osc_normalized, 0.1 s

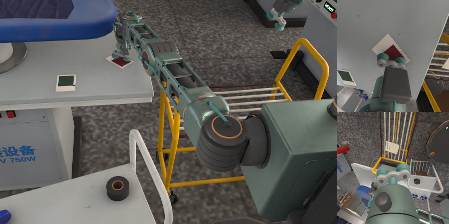R 525 -60 1064, 30 14 -94, -89 -33 -33, 40. L 785 432 770, 23 12 -97, -24 -96 -17, 40. Camera -370 479 1551, 71 -17 -69, -16 -98 7

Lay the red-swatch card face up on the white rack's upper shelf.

[0.000, 0.000, 0.000, 0.000, 0.000, 0.000, -1.00, -0.008, 0.004, -0.009, 0.000, 0.000, 0.000, -1.00]
